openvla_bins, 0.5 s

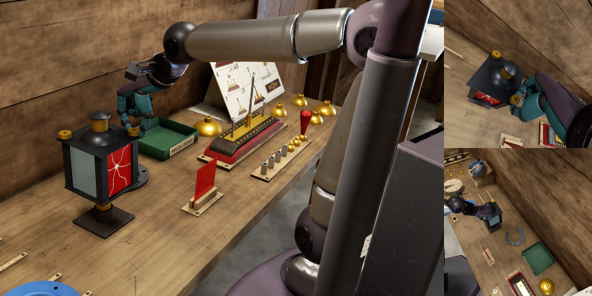R -184 -40 984, -8 88 46, -80 -33 50, 12, tips 15 28 124, 16 65 125, 7 45 70, -10 41 62, -22 40 56. Camera 665, 8 -88 -46

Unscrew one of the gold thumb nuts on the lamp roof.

128 128 128 128 128 128 0 124 133 127 131 122 127 128 128 128 128 128 128 128 128 128
